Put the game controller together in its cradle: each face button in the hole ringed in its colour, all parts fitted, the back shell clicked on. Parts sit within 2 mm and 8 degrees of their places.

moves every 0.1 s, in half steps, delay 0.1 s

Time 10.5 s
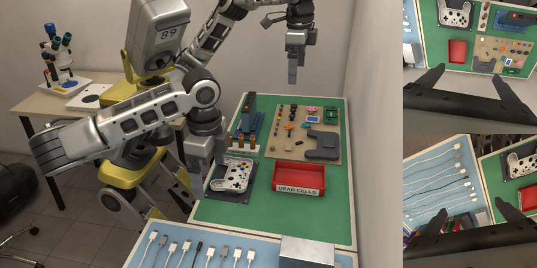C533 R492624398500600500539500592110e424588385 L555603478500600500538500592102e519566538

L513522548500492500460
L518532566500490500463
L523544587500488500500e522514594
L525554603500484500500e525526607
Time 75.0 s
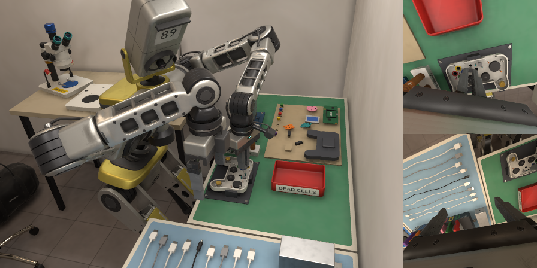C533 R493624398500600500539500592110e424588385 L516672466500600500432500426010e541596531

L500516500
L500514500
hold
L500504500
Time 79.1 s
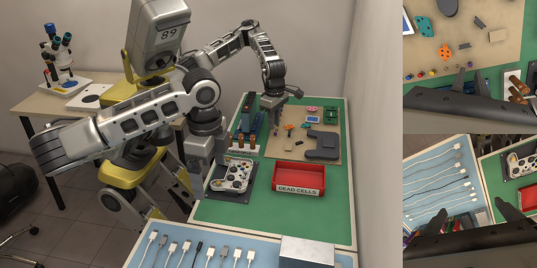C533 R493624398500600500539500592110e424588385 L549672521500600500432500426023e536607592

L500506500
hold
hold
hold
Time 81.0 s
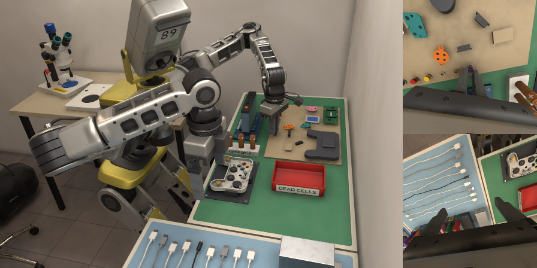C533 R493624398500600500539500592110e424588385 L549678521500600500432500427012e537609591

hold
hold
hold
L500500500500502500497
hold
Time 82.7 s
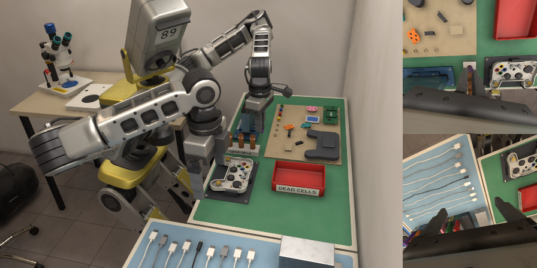C533 R492624398500600500539500592110e424588385 L531658494500600500448500415011e541593568

L439500404498480501500
L437512404498480501500
L441524409498482501500
L452534427498484501500
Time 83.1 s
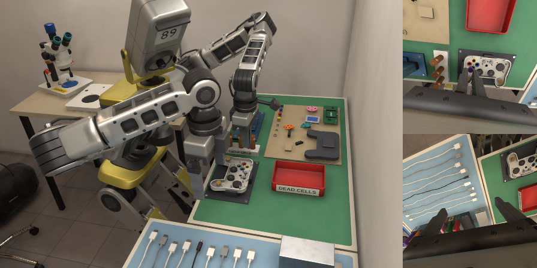C533 R493624398500600500539500592110e424588385 L518659474500600500461500408011e540588544

L467540447498488501500
L483540472e491508459
L492536488500498500500e495506476
L497522497e499508490
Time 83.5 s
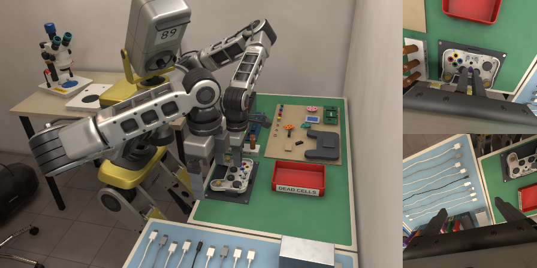C533 R493624398500600500539500592110e424588385 L512667464500600500467500405011e537590529

L500514500
hold
hold
hold
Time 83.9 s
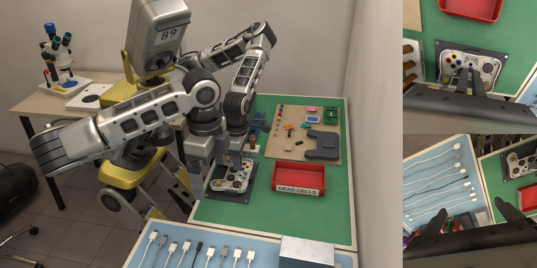C533 R493624398500600500539500592110e424588385 L511669464500600500468500405011e537591527

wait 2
L499506498
L499514498
L500518500
L500520500
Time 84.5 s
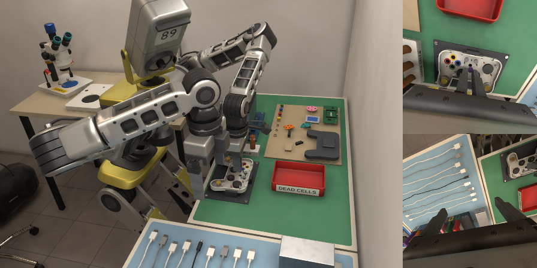C533 R493624398500600500539500592110e424588385 L511671464500600500467500405011e537592527

L500518500
L500512500
L500508500
hold
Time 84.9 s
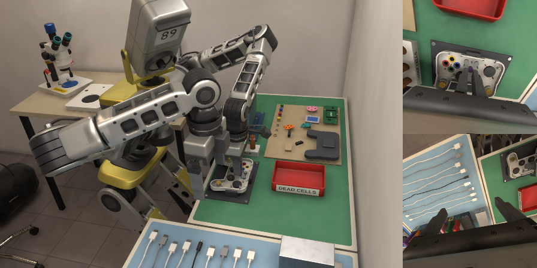C533 R493624398500600500539500592110e424588385 L511674464500600500468500405011e538593526

hold
hold
hold
L500502500500500500503
hold
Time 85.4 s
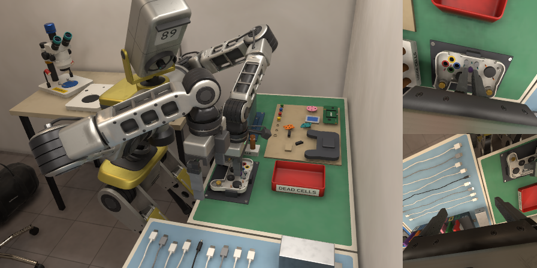C533 R493624398500600500539500592110e424588385 L511675464500600500467500405011e538594526

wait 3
L498500501
L496498501
L496494501
L501486502
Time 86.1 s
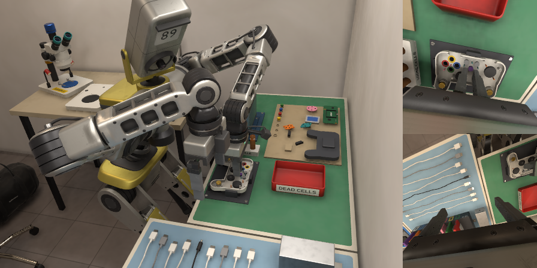C533 R493624398500600500539500592110e424588385 L511675464500600500467500405014e538594526

L504474505
L508462512
L521456535
L533456559500500500510
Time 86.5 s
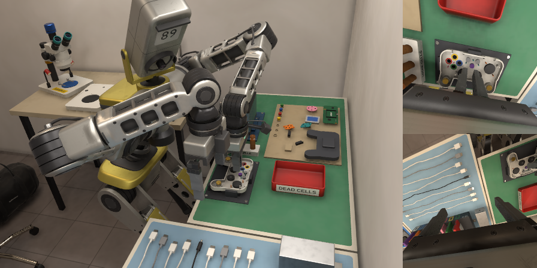C533 R493624398500600500539500592110e424588385 L512670465500600500467500405014e538591528

L546460580
L554466594
L558472601
L556478602e495506621
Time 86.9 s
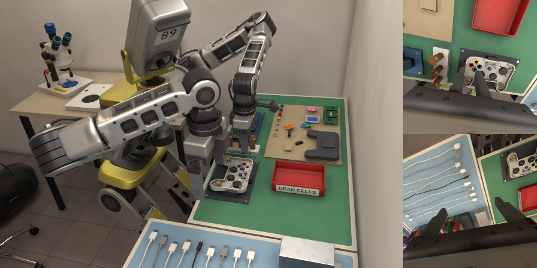C533 R493624398500600500539500592110e424588385 L521661481500600499467500405024e540589549

L558482601e488512619
L559486603e481522617
L560492605e474532613
L560496605e468538606
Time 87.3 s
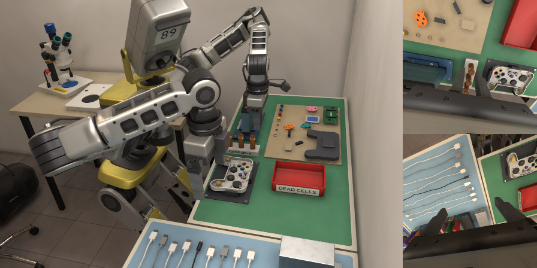C533 R493624398500600500539500592110e424588385 L533657503500600499467499405024e538592574

L560500605e463544597
L561504605e460546588
L561510605
L561516603
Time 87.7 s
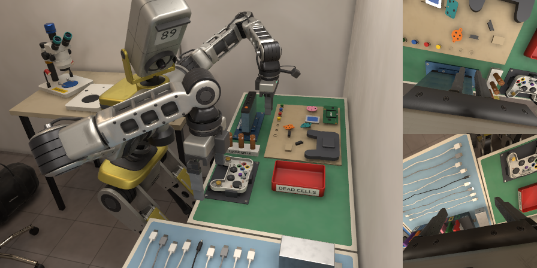C533 R493624398500600500539500592110e424588385 L546657525500600499467499405024e530601596

L558530601
L557540596
L544548574
L530552551
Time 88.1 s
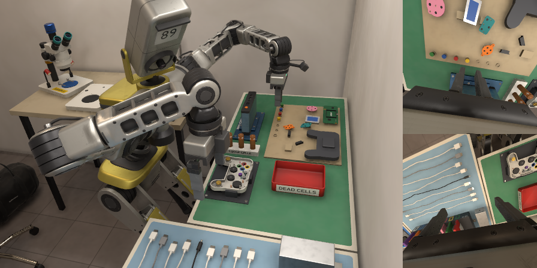C533 R493624398500600500539500592110e424588385 L558662546500600499467499405024e522612609

L519548528
L508538512
L503526503
L501514502
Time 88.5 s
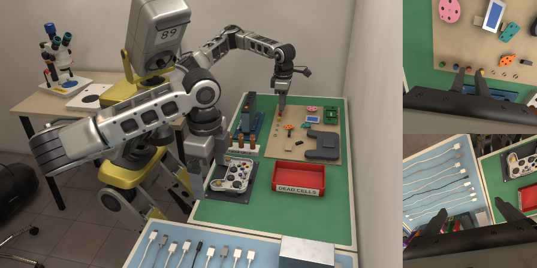C533 R493624398500600500539500592110e424588385 L562672553500600500467500405024e519617611

L500506500
hold
hold
hold
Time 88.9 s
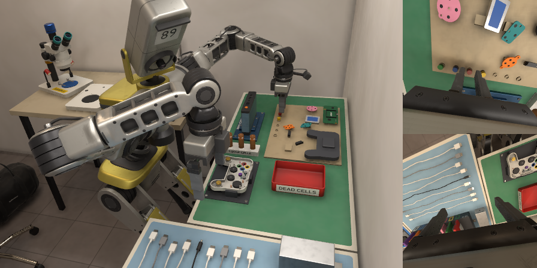C533 R493624398500600500539500592110e424588385 L562674554500600500467500405024e519617612

hold
L500504500
L499510498
L499514498
L500514500
L500512500
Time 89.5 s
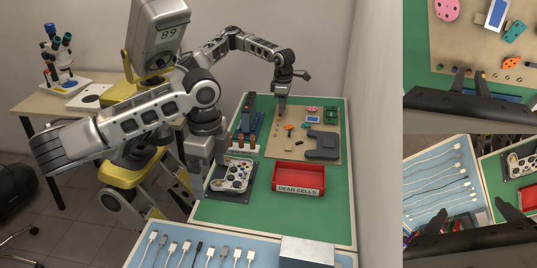C533 R493624398500600500539500592110e424588385 L562676553500600500467500405024e519618611

L500510500
L500506500
L500504500
hold
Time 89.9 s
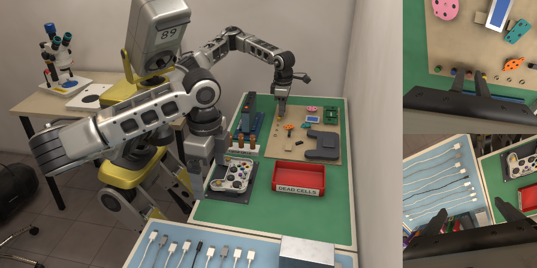C533 R493624398500600500539500592110e424588385 L562678553500600500467500405024e519618611

L500500500500500500489
hold
hold
hold
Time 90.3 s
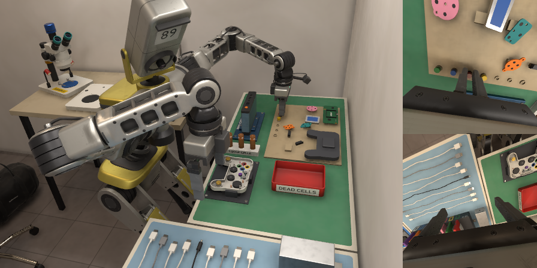C533 R493624398500600500539500592110e424588385 L562678553500600500467500405013e519618611

L500500500500500500495
hold
hold
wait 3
L500486500
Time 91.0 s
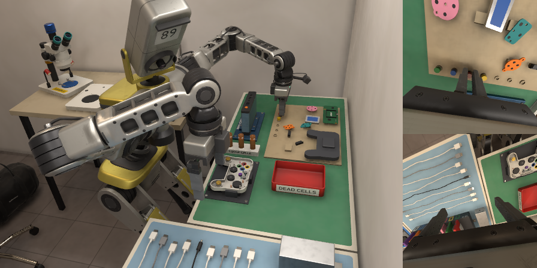C533 R493624398500600500539500592110e424588385 L562678553500600500467500405012e519618611

L499470498
L495450491500504500500e499480498
L487434477500510500500
L471426446500522500500
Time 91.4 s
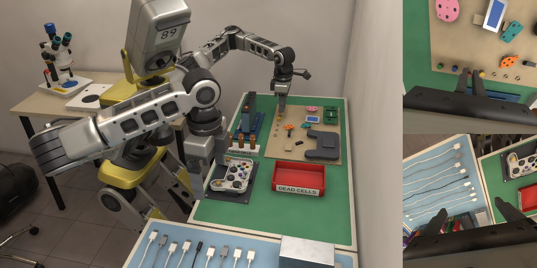C533 R493624398500600500539500592110e424588385 L562672553500600500467500406012e519616611

L454430418501534502500
L444444400501544502500
L438458394500548500500
L437472390498548501500e542442426
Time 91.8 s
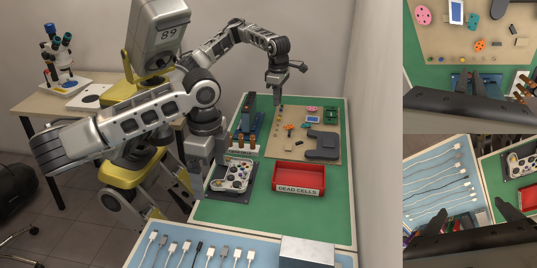C533 R493624398500600500539500592110e424588385 L553658537500600500446500416012e526607604

L436480388498548501500
L436486386498550501500
L436496386498550501500
L435504384499550502500e533464383
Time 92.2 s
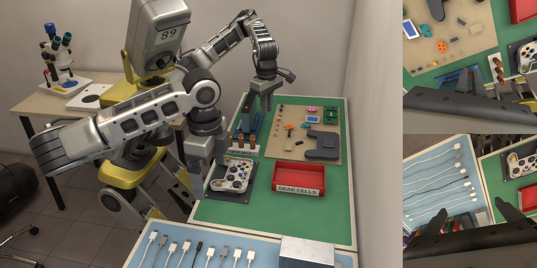C533 R493624398500600500539500592110e424588385 L539653514501600501420501441012e535595585

L435512384499548502500
L438524385498548501500
L442538392498546501500
L453548414498538501500
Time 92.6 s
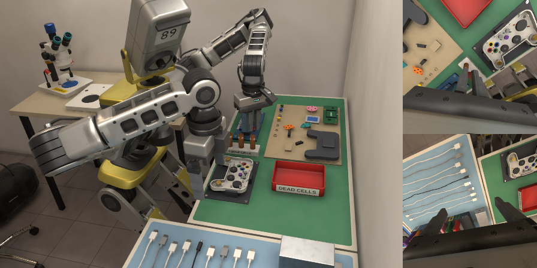C533 R492624398500600500539500592110e424588385 L525655490500600501404500473012e541590559

L467552439498526501500
L483550465496514501500
L493542483498506501500
L498528494
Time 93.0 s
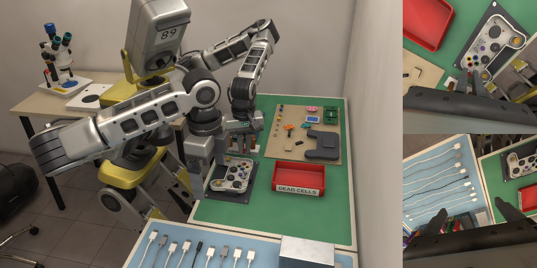C533 R493624398500600500539500592110e424588385 L518665476500600501400500493012e543594542

L499514498
L502506499
hold
hold
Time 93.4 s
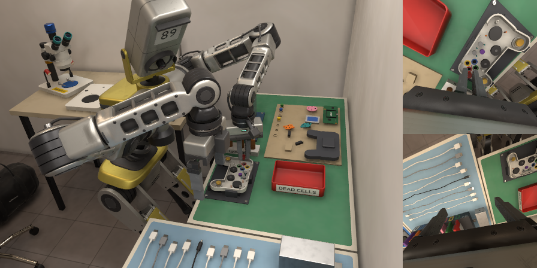C533 R493624398500600500539500592110e424588385 L517669475500600500400500494012e543596540

L500500500
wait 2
L500508500e497494497
L500514500e499498496
L500518500
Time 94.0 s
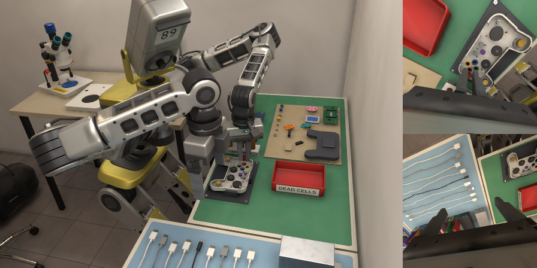C533 R493624398500600500539500592110e424588385 L517671475500600500400500494012e543596540

L500520500
L500518500
L500512500
L500508500
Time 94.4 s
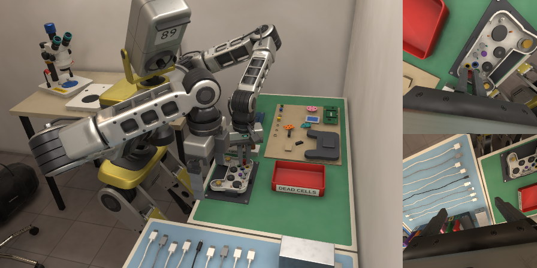C533 R493624398500600500539500592110e424588385 L517675475500600500400500494012e544598539

hold
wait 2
L499502498
hold
hold
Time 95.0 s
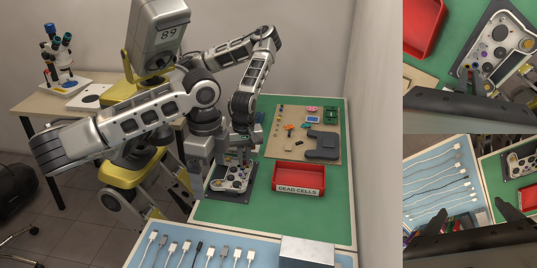C533 R493624398500600500539500592110e424588385 L517675475500600500400500494012e544598539

L498500501
L501500502
hold
hold
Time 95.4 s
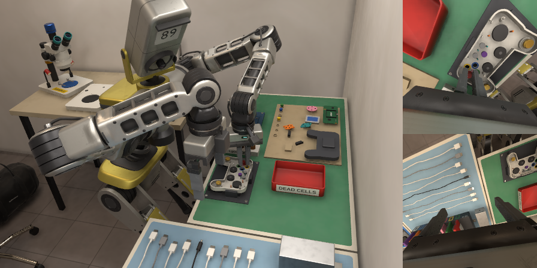C533 R493624398500600500539500592110e424588385 L517675475500600500400500494012e544598539

L502500499
L502500499500500500510
hold
L500500500499500498504
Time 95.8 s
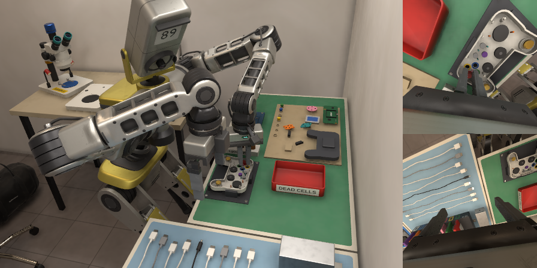C533 R492624398500600500539500592110e424588385 L517675475499600500400499494012e544598539

hold
L500498500
L500494500
L500486500
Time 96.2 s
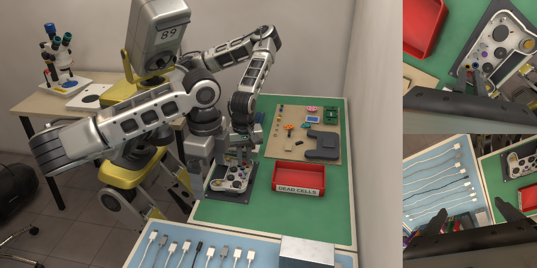C533 R493624398500600500539500592110e424588385 L517675475500600500400500494016e544598539

L501472502
L504456507
L515444527
L524442549501500502507
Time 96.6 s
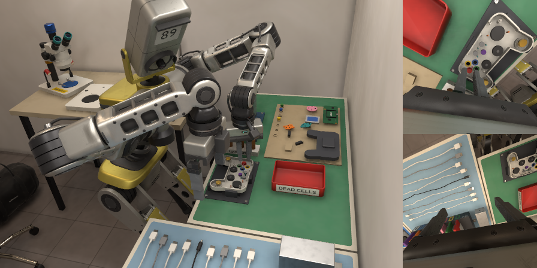C533 R493624398500600500539500592110e424588385 L518669476500600500400500494016e543595541

L538448576
L548458594
L553472605e485508622
L554484609e477518624
